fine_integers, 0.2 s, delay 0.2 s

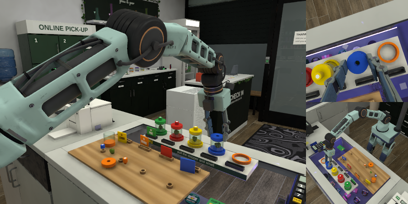R 765 -35 103, 30 -1 -95, -3 -100 0, 50. Base. Camera 53 -353 420, 72 65 -25, 67 -74 -1
76460,-3523,10319,30991,-523,4722,4983,0,0,0

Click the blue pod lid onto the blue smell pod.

76430,-3507,7906,31046,-525,4472,4043,0,1,0
